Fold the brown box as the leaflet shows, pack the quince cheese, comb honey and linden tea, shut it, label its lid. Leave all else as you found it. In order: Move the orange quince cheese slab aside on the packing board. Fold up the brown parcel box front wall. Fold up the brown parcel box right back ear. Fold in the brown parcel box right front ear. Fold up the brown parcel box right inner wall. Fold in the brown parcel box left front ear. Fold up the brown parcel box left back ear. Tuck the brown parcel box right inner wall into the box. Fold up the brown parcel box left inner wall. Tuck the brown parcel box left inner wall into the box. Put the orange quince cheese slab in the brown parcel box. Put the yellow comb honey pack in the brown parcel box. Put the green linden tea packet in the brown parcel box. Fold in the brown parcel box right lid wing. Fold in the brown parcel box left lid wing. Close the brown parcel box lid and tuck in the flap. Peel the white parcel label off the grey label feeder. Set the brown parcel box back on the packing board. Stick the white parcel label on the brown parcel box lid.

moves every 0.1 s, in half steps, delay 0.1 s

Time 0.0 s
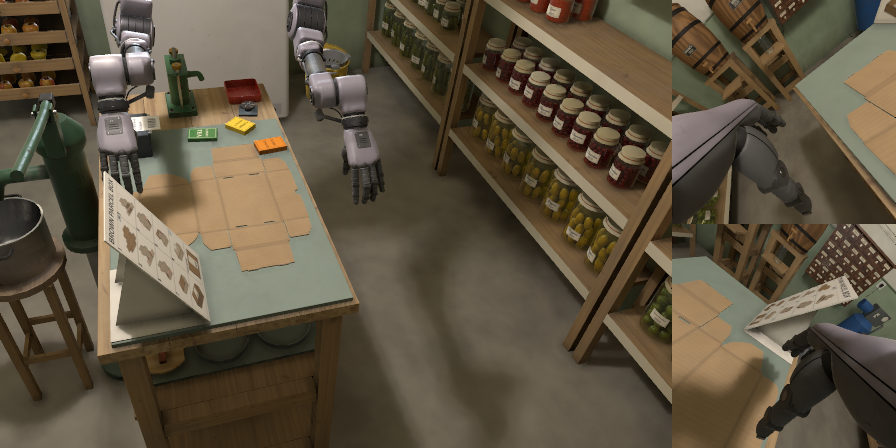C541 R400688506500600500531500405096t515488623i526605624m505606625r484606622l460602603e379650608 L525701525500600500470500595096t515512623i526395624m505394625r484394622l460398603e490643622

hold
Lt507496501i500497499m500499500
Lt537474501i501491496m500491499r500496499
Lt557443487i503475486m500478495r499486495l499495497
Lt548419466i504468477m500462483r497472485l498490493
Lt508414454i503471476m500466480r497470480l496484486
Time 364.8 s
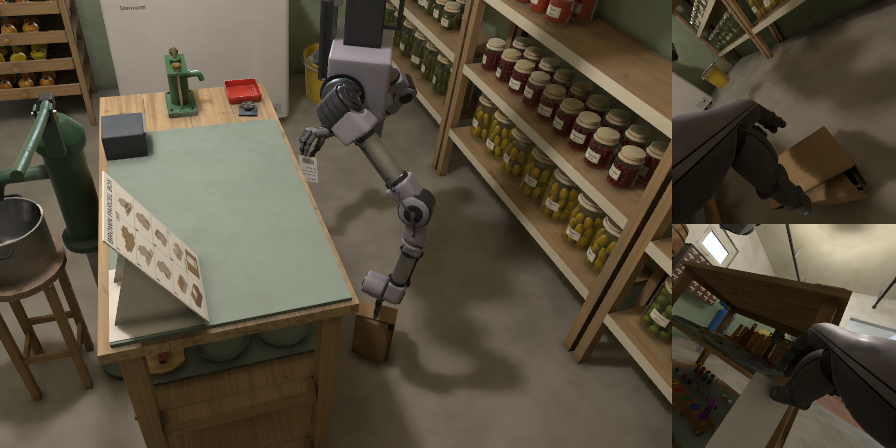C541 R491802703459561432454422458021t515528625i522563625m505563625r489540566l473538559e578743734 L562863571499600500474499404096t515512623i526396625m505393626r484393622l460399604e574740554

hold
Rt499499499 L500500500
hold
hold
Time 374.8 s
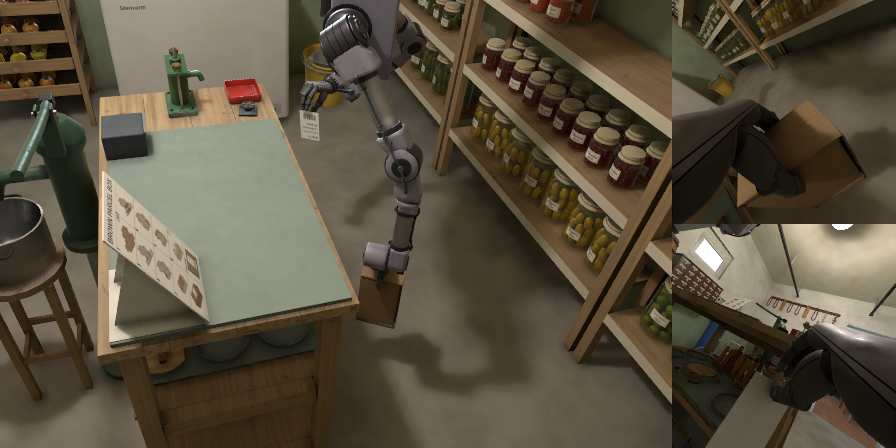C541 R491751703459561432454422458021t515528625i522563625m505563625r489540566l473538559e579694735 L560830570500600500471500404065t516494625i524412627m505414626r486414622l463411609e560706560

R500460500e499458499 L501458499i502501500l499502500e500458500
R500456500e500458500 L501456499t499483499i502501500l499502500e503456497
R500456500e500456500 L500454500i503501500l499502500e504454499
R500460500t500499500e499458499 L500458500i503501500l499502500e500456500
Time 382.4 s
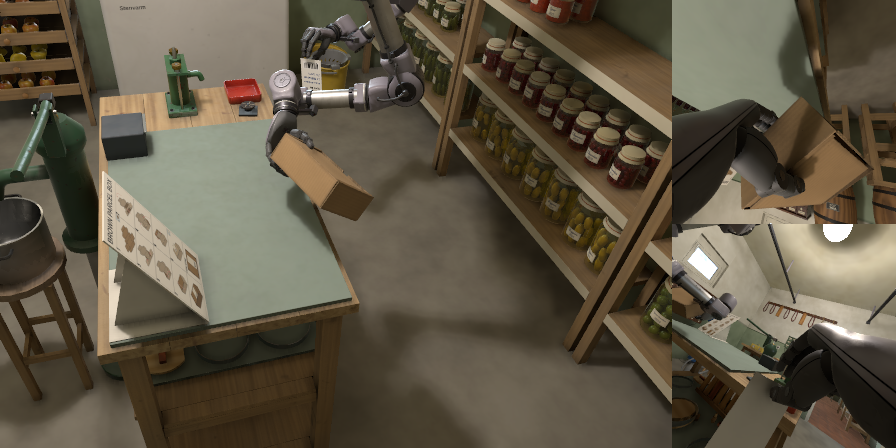C541 R491702703459561432454422458021t515527625i522563625m505563625r489540566l473538559e578643734 L490690532548495412547418531064t515493625i524413626m505415626r486415622l464416608e557661581

L398536524516500482500i500511500r499503499l497502501
L401536527517502478500i500511500r499503500l497502500
Rt499500500 L402534531517504475500i500511500r499503500l497502500
L401530536519504473500i500511500r499503500l497502500
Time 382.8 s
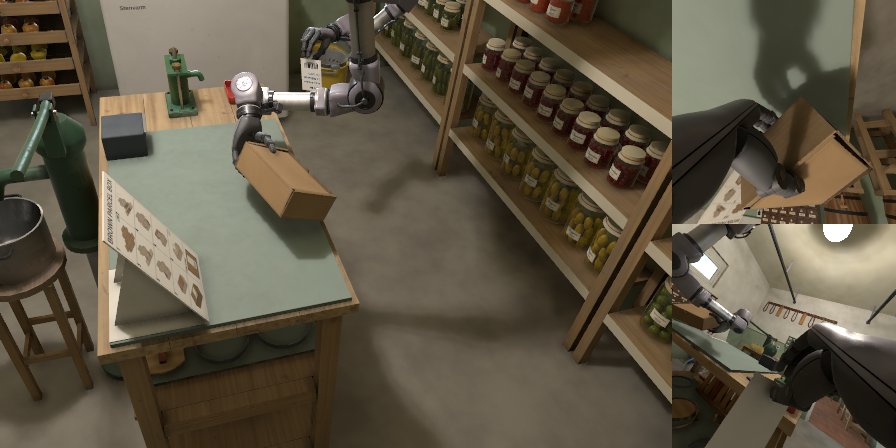C541 R491702703459561432454422458021t515527625i522563625m505563625r489540566l473538559e578643734 L469698537548499412535408520064t515493625i524413626m505415626r486415622l464416609e532670585

L402524540519504471500i500511500r499503500l497502500
L409518541517506472500i500511500r499503500l497502500
L423512536516506476500i501511500r499503500l497501500
Rt501500500 L443506528513506482500i501511500r499503500l497501500
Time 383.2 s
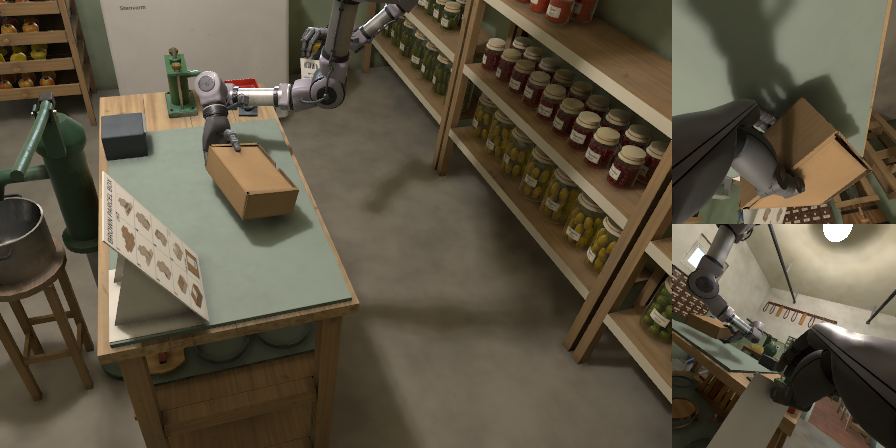C541 R491702703459561432454422458021t514527625i522563625m505563625r489540566l473538559e578643734 L448703545545502411516401506064t515493625i524413626m505415626r486415622l464416608e508671590

L452502525510506482500i501511500r499503500l497501500
L454498525509506483500i501511500r499503500l497501501
Rt500501500 L452496528512506483500i501511500r499503500l497501501
L456498526510506485500i501511500r499503500l497503501
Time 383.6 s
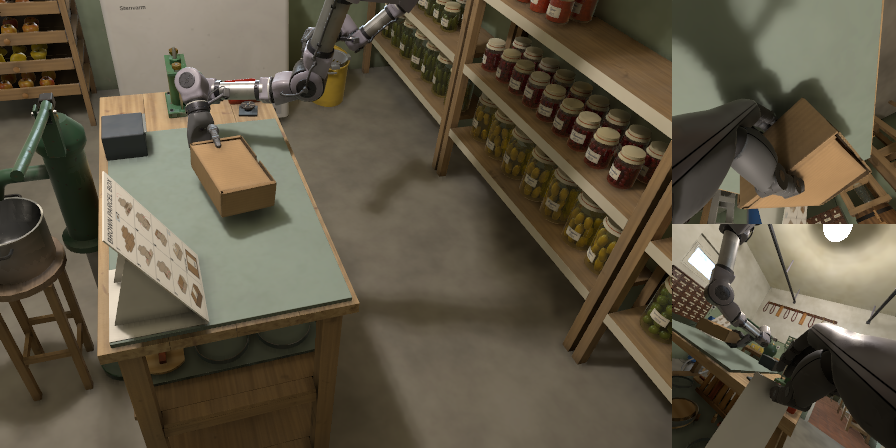C541 R491702703459561432454422458021t515527625i522563625m505563625r489540566l473538559e578643734 L438704551541505409504400496064t515493625i524413626m505415626r486414622l464415609e494668594

L472510517507504490500i501511500r499503500l496502500
L490524504504502499500t501470495i501511500r499503500l496502500
L503528494504500501500i501511500r499503500l496502500
L503522494504500501500i501511500r499503500l496503500
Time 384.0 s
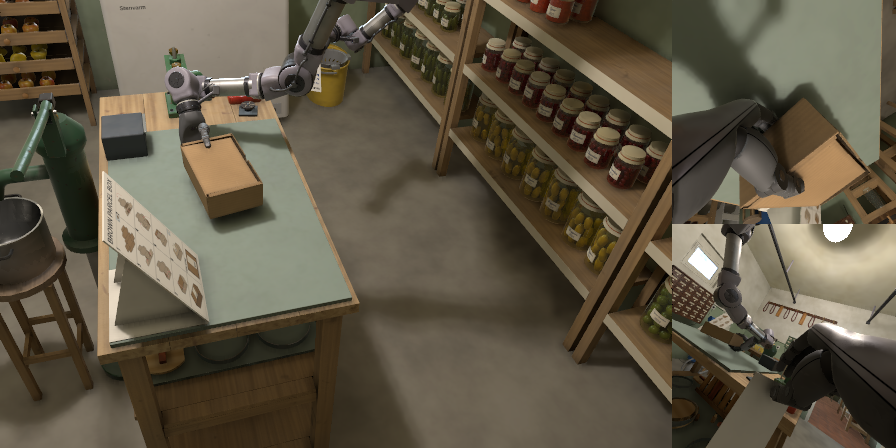C541 R491702703459561432454422458020t515528625i522563625m505563625r489540566l473538559e578643734 L432707553539509408499401490064t515493624i524413626m505415626r486414622l464415609e487666596

L500518497i501511500r499503500l496503500
Rt500499499 L500514500i501511500m500519495r499503500l496502500
L501512499t501469496i501511500m500514497r499503500l496501500
Rt500499500 L501514499i501509500r499503500l495500500
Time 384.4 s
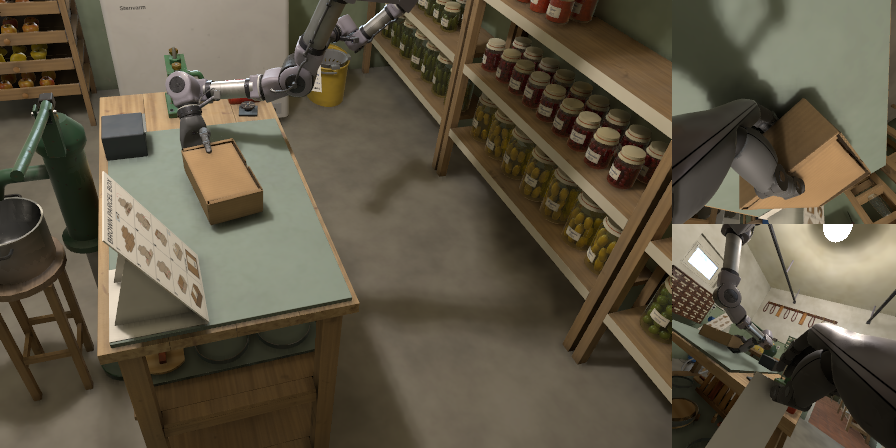C541 R491702703459561432454422458021t515528624i522563625m505563625r489540566l473538559e578643734 L433710553539511409500401487064t515494624i524414626m505416627r486415622l464416608e487666595

Lt502467496i499510500r500504499l500502501
hold
Rt500501500
Lr500504500l500503501
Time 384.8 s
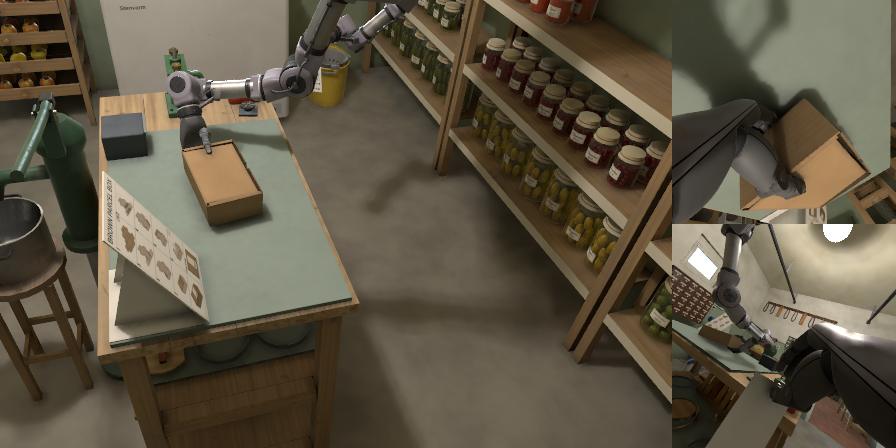C541 R491702703459561432454422458022t515527624i522563625m505563625r489540566l473538559e578643734 L433710553538514409500401485064t516494624i524415626m505417627r486416621l464417609e488666595

hold
hold
L503502503496498504500t500474498i500507500m500510497r500503500l500501500
L504494504497498511500t500491500i500502500m500503499r500501500l500500499
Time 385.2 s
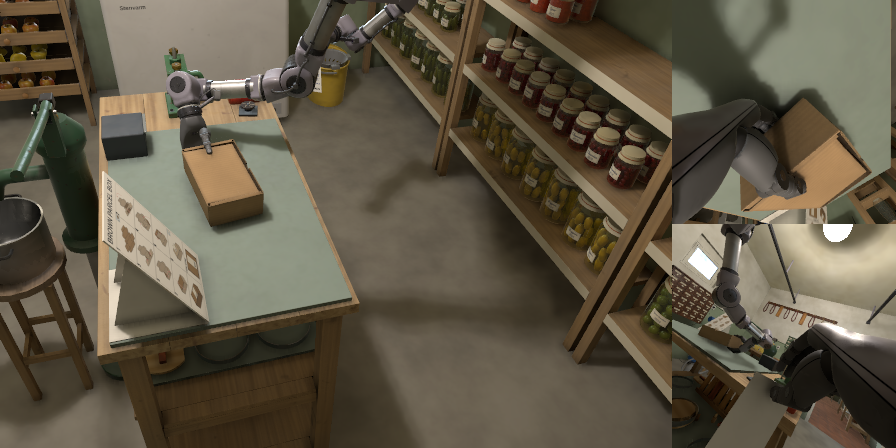C541 R491702703459561432454422458021t515527624i522563625m505563625r489540566l473538559e578643734 L433710553538514409501401485064t517495625i524415626m505417627r486417622l465418610e488666595

L503492503497498508500t500501500i500499500m500501500r500499500l500499500
L501494501499500504500m500500501
L500496497503500503500t501500500i500499500r500499500l500499501
L500498497503500503500t501500500i500499500m500499500r500499500
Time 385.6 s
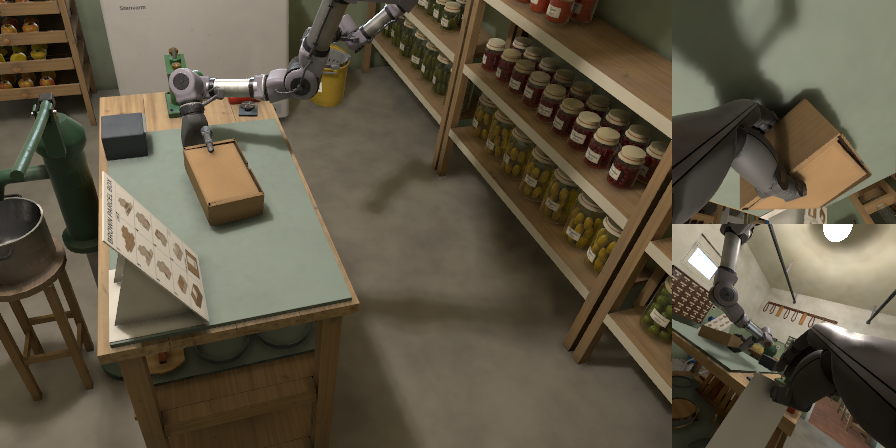C541 R491702703459561432454422458021t515527624i522563625m505563625r489540566l473538559e578643734 L433710553538517409506401484068t516497624i524413626m505414628r486415622l464416610e490667595

L501498496507500504500t501502500i500497500m500498499r500497500l500498500
L501498496511500506500t500506500i501492500m500493498r499492500l499496499
Rt500501500 L503500494514500506500t499509500i501490500m500488498r499489500l498492497
L503500494513500504500t499508500i501491500m500488499r499489500l498490496
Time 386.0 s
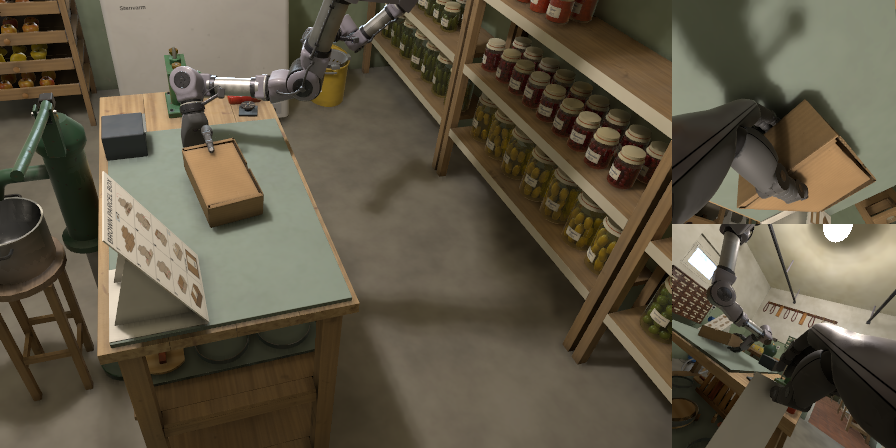C541 R491702703459561432454422458021t515527624i522563625m505563625r489540566l473538559e578643734 L433709552537524410509403478078t516502624i525407627m505410626r485409622l463411609e492668593

L503500494513500504500t499503500i501493499l498491496
L501500499511500506500i500496499l499497499
L491500523507500504500i500497499m500496499l500501501
L480502551504500501500t500499500m500496499l500501501
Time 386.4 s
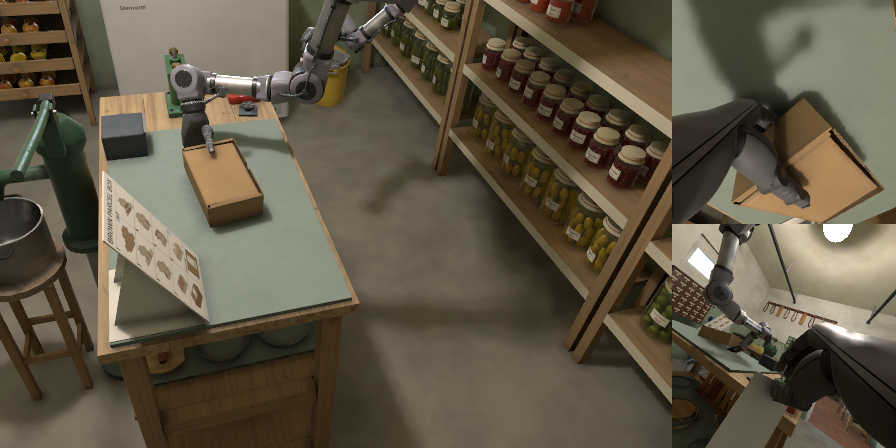C541 R491702703459561432454422458020t515528624i522563625m505563625r489540566l473538559e578643734 L434710552536533413513406470091t515507624i525399626m505402626r484400622l461402605e494669591

Rt500499500 L472502566i500497499
L475498563500500500500m500496499
L485480539494500497500i500496499
L493464518490500496500m500497499
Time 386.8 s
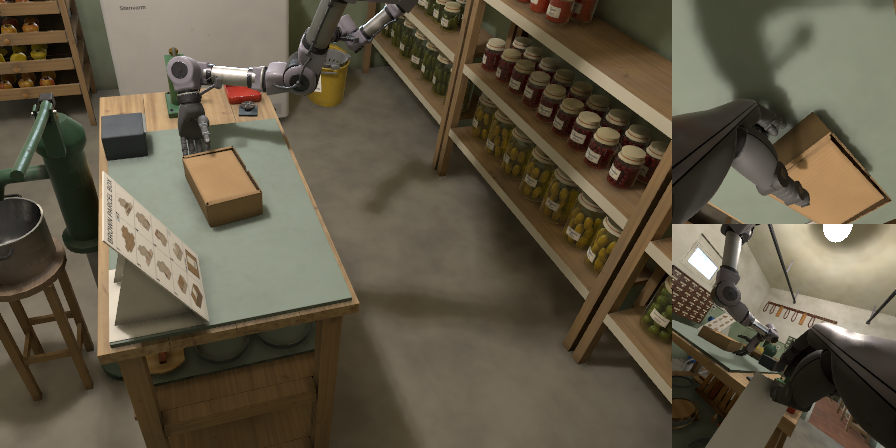C541 R491702703459561432454422458021t515528624i522563625m505563625r489540566l473538559e578643734 L429709564536533413513406469093t515506624i526397625m505400625r484400622l461403606e490666599

L497470503i500501500m500501500
L500488500496500499500i500504501
Li500504501m500502501
Rt500500501 Li500503500
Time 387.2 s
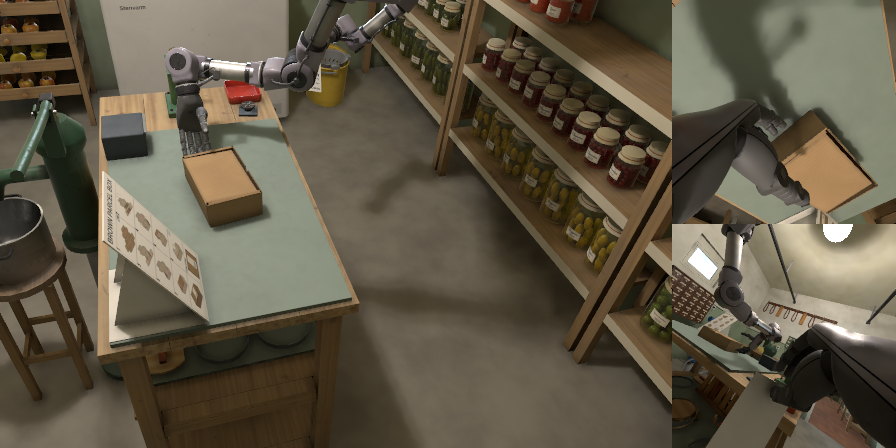C541 R491702703459561432454422458021t515527624i522563625m505563625r489540566l473538559e578643734 L428704565537529411511404473092t515506624i526398625m505399625r484400622l461403606e488665602

hold
Li500501500
hold
hold
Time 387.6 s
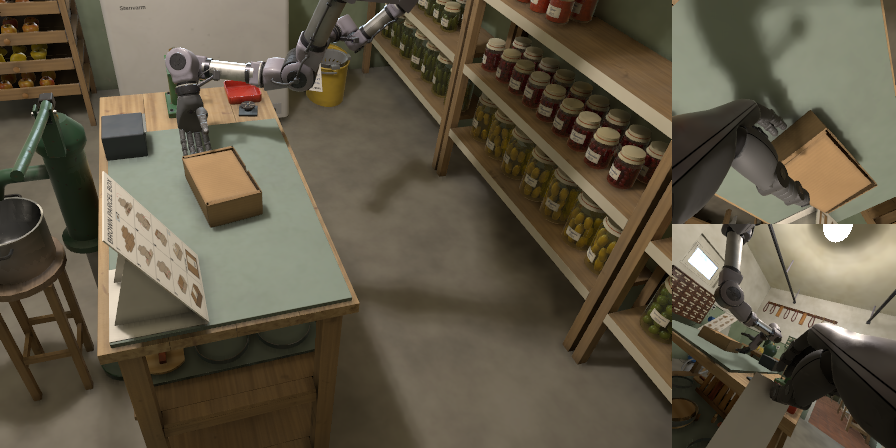C541 R491702703459561432454422458021t515527625i522563625m505563625r489540566l473538559e578643734 L428704565537529411511404474090t515506624i525400625m505400626r484400622l461403606e488665602

hold
Rt500500499
R500498500 L494494497500498506500t500497500i500502500m500502500r500502500l501502501
R497494500 L483480491497494520500t500495500i500505500m500505500r500504500l501504502
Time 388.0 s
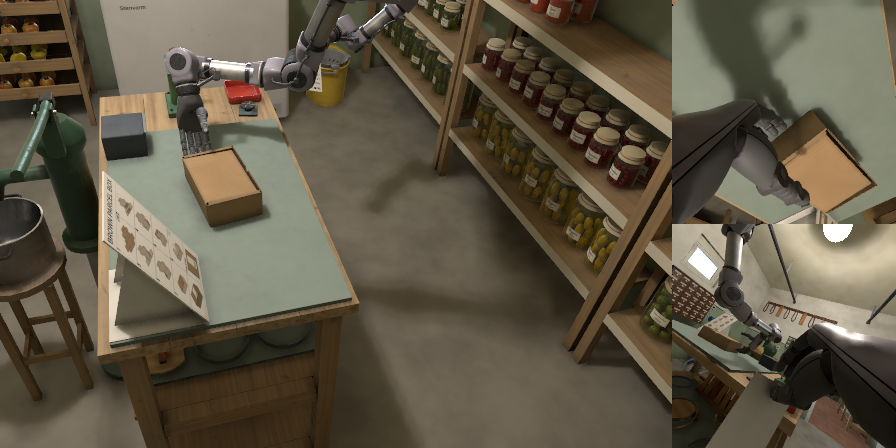C541 R491702703459561432454422458021t515528625i522563625m505563625r489540566l473538559e578643734 L428704565537529411511404474090t515506624i525401626m505400626r484400622l461403606e488665602

R494486500t500499500 L472466486495492530500r500504500l501504502
R490476501 L469460485494490534500t500496500i500504500m500505500r500504500l501504502
R486466503 L469458485493490535500t500495500i500504500m500505500r500504500l501504502
R480456503 L472458486493492535500i500504500m500505500r500504500l501505501
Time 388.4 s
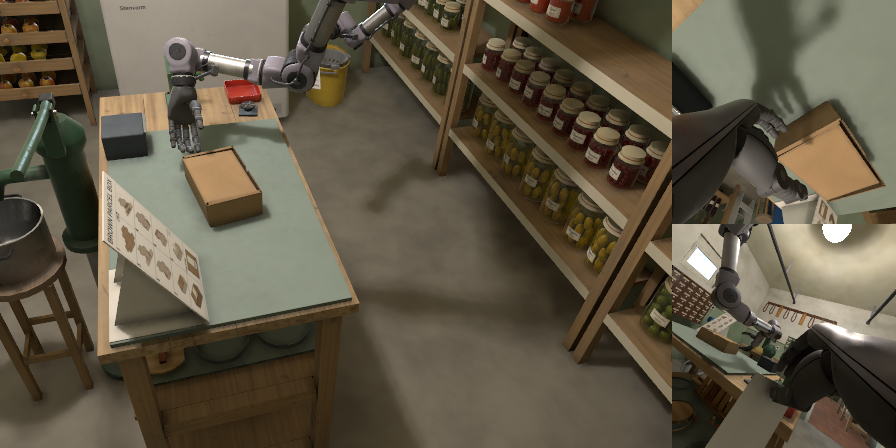C541 R489698703459561432454422458021t515527624i522563625m505563625r489540566l473538559e579642736 L422697562536533413533408478078t515500625i525407626m505406625r485405622l463409608e488666601

R477446503 L473456484494492537500t500496500i500504500m500505500r500504500l501504501
R476442501 L473454484495490535500t500496500i500504500m500505500r500504500l501506500
R476444504t500501500 L476454484494490534500t500496500i500504500m500505500r500504500l501505500
R475442503 L476452484495492535500t500496500i500504500m500505500r500505500l501504500
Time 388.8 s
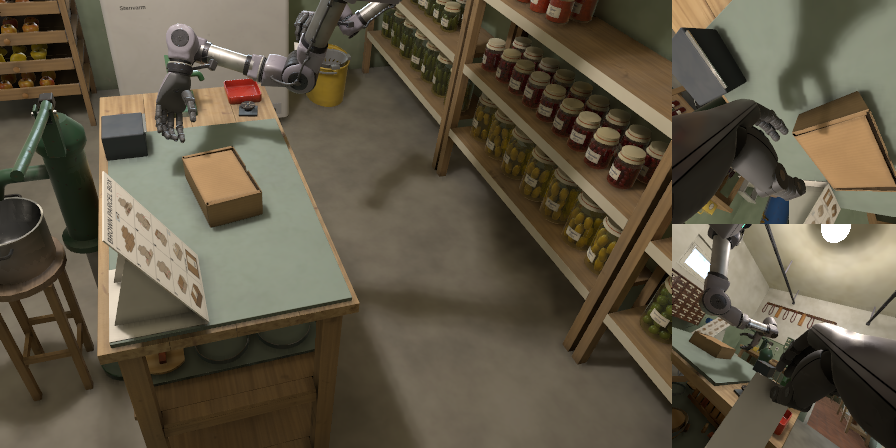C541 R485687704459561432454422458021t515527624i522563625m505563625r489540566l473538559e579636743 L417688559532538413557419486067t515494625i524412626m505413626r485411622l464417610e488666600

R475444503 L480454486495492535500t500496500i500504500m500505500r500505500l501504500
R477444503 L483450486495490535500t499496500i500504500m500505500r500505500l501505500
R477448503 L486450486495490535500t499496500i500505500m500505500r500505500l501504500
R480456503 L487450484495492535500t500496500i500505500m500505500r500505500l501504500
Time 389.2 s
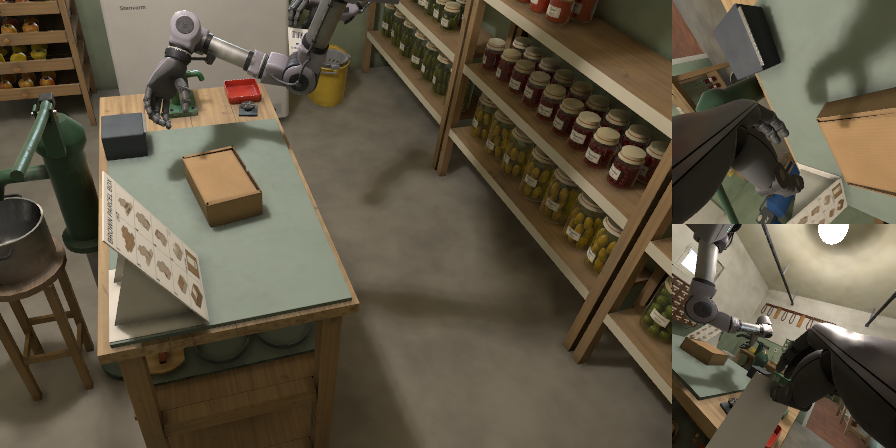C541 R479675704459561432454422457021t515528624i522563625m505563625r489540566l473538559e576627754 L412678556528543414577436493056t515490624i524417626m505419626r486417622l465422609e489666599

R486468503 L489450483495492535500t500496500i500505500m500505500r500505500l501504500
R493478501 L490446484495492535500t500496500i500505500m500506500r500505500l501504500
R494488500 L493448484495492535500t500496500i500505500m500506500r500505500l501504500
R497494500t500499500 L496448484495492535500t500496500i500505500m500506500r500505500l501504500
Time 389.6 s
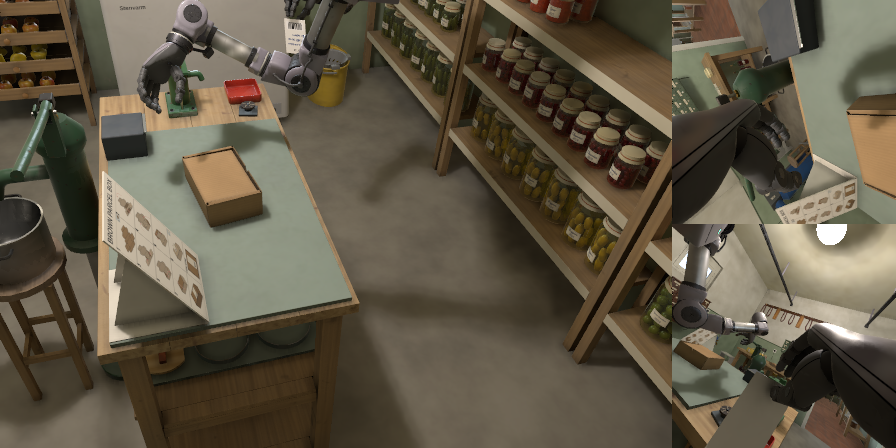C541 R477669705459561432454422458021t515528624i522563625m505563625r489540566l473538559e571618764 L410667553521547414591458499045t515485625i523424626m505426626r487423622l467427609e490667598

L499448484497492537500t500495500i499505500m500506500r500505500l501505500
L502448484497492537500t500495500i499505500m500506500r500505500l501505500
R500500500 L504452487497494534500t500495500i499506500m500506500r500505500l501505500
L506452486495494535500t500495500i499506500m500506500r500506500l501505500
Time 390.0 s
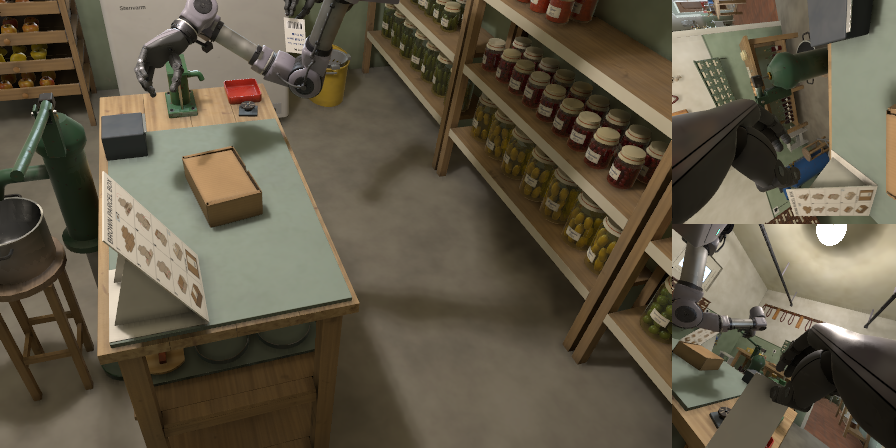C541 R476668705459561432454422458021t515527624i522563625m505563625r489540566l473538559e570616765 L410656549513549414598483506032t515479625i523430626m505434626r487430622l468433609e493668597

L507452487497494537500t500495500i499506500m500506500r500506500l501505500
Rt500501500 L510454487497496537500t500495500i499506500m500506500r500506500l501505500
L513456490497496537500t500495500i499506500m500506500r501506500l501506500
L514462492495498535500t500494500i499506500m500506500r501506500l501506500
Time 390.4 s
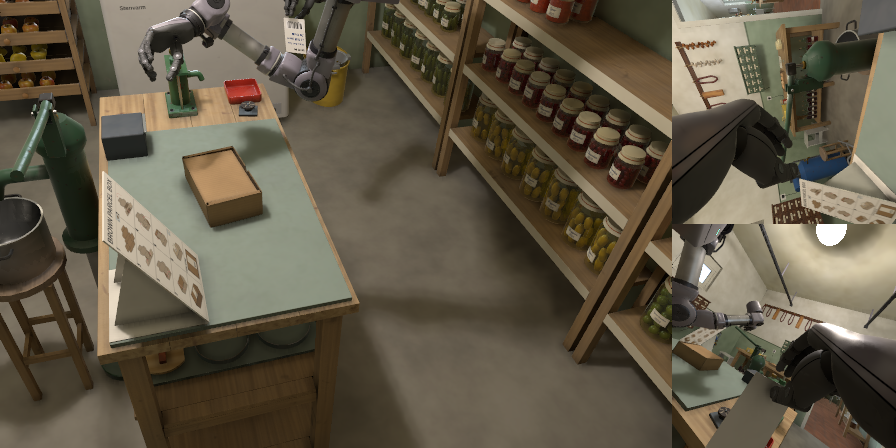C541 R476668705459561432454422458021t515527624i522563625m505563625r489540566l473538559e570617765 L411646547503549413599510509018t515473625i522438626m505442626r488437622l469440610e497669596

L516466493495500535500t500494500i499506500m500506500r501506500l501506500
L518474496495502535500t500494500i499507500m500505500r501506500l501505500
L518484502494504537500t500494500i499507500r501506500
L520504512494510534500t500494499r500505500
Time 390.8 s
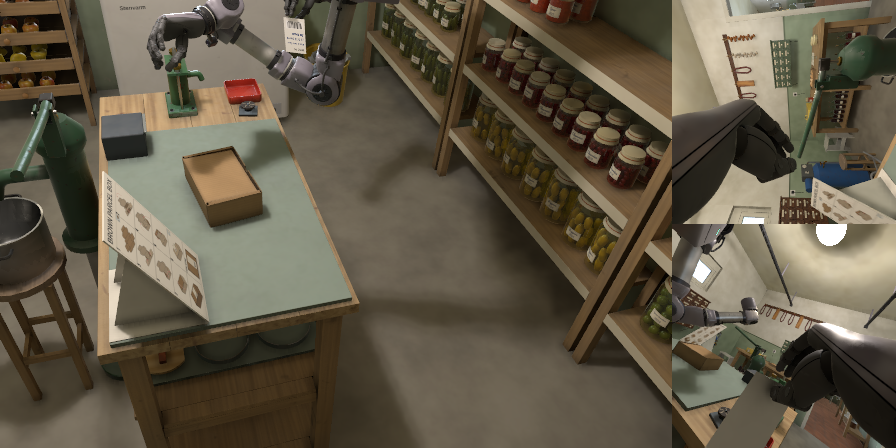C541 R476668705459561432454422458021t515528624i522563625m505563625r489540566l473538559e570617765 L414639546490546412593536508004t515466625i521446626m505449626r489445622l471447610e504670594

L521528521494518528500t500494500
L522556534496526521500t500495500m500500499
L521564536497528514500t500495500
L512540521t501495498i500504498m500501499
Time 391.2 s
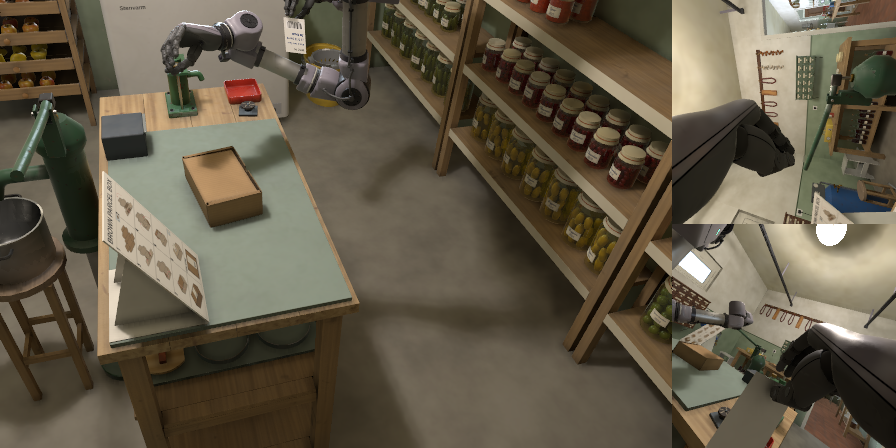C541 R476668705459561432454422458021t515528624i522563625m505563625r489540566l473538559e570617765 L417646552470539413585553494000t515460625i521449626m505450625r489449622l471448610e524671591

Rt500499500 L503514506501506501500t501491496i499506497m500503499
Lt500497499i500503499m500501500
L499500499500500500500i500503499m500501500
Lt501497499
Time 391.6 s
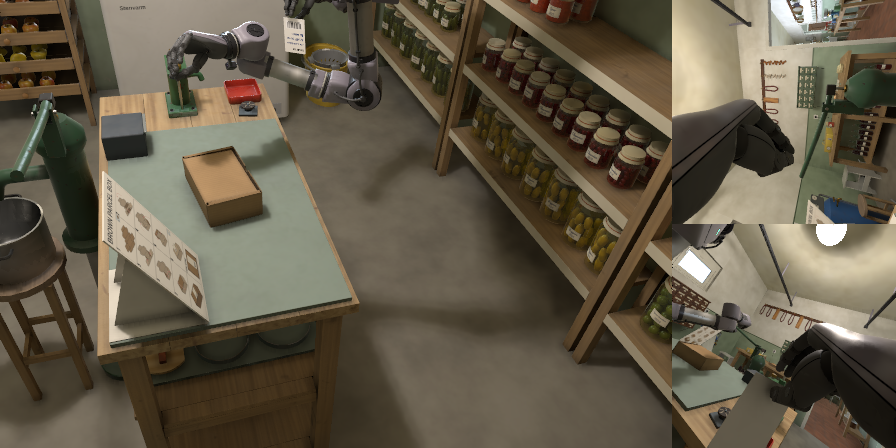C541 R476668705459561432454422458021t515527624i522563625m505563625r489540566l473538559e570617765 L418650553465538415583554490000t515459624i521449626m505450625r489449622l471448610e531670589

L500500500
hold
hold
Rt500501500
B500501500
